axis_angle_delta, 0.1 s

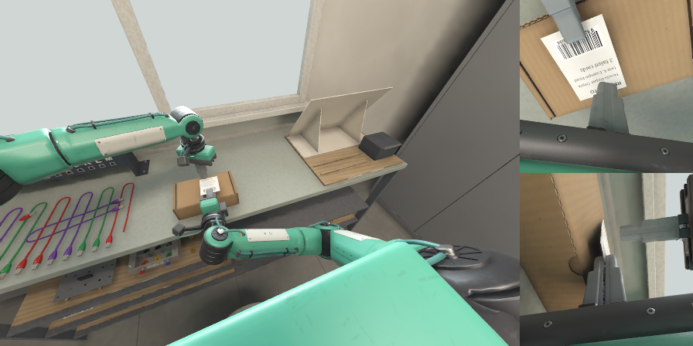R 539 6 883, 98 -4 -19, 19 -1 98, 0. L 612 14 904, -1 0 -100, 52 85 0, 0. Base. Head -20 45. Camera 132 -28 1355, 66 -24 -71, -34 -94 0

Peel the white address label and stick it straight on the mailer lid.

right position: 0.0 0.0 0.0; rotation: 0.27 -0.93 -0.26 0.1; gripper: 0.0
left position: -0.1 -0.8 -1.7; rotation: -0.61 -0.75 0.26 0.2; gripper: 0.2
base: 0.0 0.0 0.0
